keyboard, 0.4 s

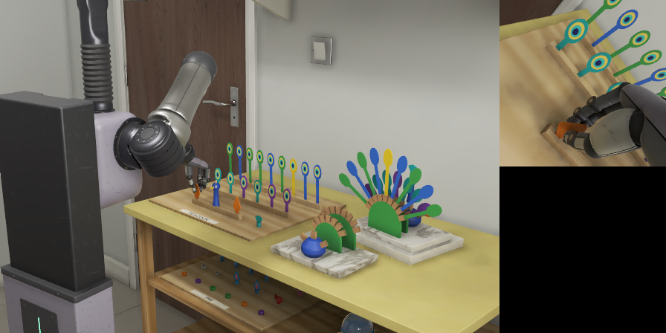R -163 603 1896, 0 100 -1, 72 1 70, 4, tips 13 31 105, 20 47 106, 5 48 105, -9 34 56. Base. Camera 660, 0 27 96, 100 1 0

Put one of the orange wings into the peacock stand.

> d1 f2 x4 thumb 2 16 -6 index -2 -9 -3 middle -1 -8 -3 ring 0 0 -2
